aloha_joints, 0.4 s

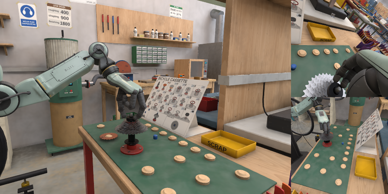R joints -17 10 111 -29 -96 44, 595 60 148, 0 0 -100, 80 -60 0, 32, tips 10 31 147, 33 83 150, 8 82 150, -13 51 69. Torso joints 780. Base. Camera 456 -625 340, 27 95 -18, 96 -28 0
[-0.289, 0.178, 1.931, -0.514, -1.673, 0.768, 0.28, 0.010, 0.031, 0.147, 0.033, 0.083, 0.150, 0.008, 0.082, 0.150, -0.013, 0.051, 0.069, 0.780, 0.000, 0.000, 0.000]

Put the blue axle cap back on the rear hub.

[-0.304, 0.273, 1.900, -0.522, -1.736, 0.745, 0.25, 0.020, 0.034, 0.147, 0.030, 0.080, 0.149, 0.008, 0.079, 0.149, -0.013, 0.048, 0.078, 0.780, 0.000, 0.000, 0.000]
